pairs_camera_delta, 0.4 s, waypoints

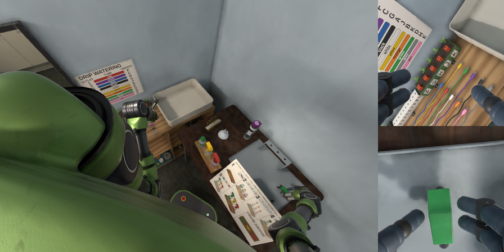R 641 431 918, -11 35 93, -85 45 -27, 36, tips 0 -27 146, 12 26 146, -12 26 147. L -236 -92 793, -32 -29 90, 72 55 43, 66, tips 0 42 145, 12 -41 147, -12 -41 146. Base. Camera 1069, 0 -52 -86

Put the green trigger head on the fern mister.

R: position x=+0 y=+0 z=+0 rotation rx=+0.0 ry=+0.1 rz=+0.0 grip=-15 thumb thumb_x=+0 thumb_y=+8 thumb_z=+0 index index_x=+0 index_y=-7 index_z=+0 middle middle_x=+0 middle_y=-9 middle_z=+0 | L: position x=+0 y=+0 z=+0 rotation rx=+0.0 ry=+0.0 rz=+0.0 grip=+1 thumb thumb_x=+0 thumb_y=+1 thumb_z=+0 index index_x=+0 index_y=+0 index_z=+0 middle middle_x=+0 middle_y=+0 middle_z=+0
